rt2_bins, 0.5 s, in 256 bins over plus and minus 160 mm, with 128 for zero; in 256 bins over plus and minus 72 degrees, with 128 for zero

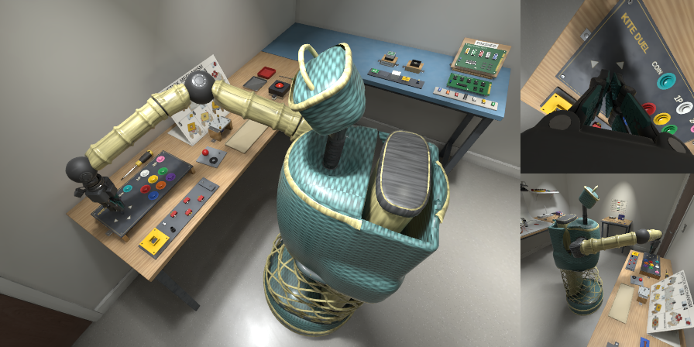R 798 246 110, 0 0 -100, 33 -94 0, 6. Base. Camera 28 513 980, 27 -55 -79, -93 -37 -5

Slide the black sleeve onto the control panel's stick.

0 128 128 118 128 128 128 255 128 128 128
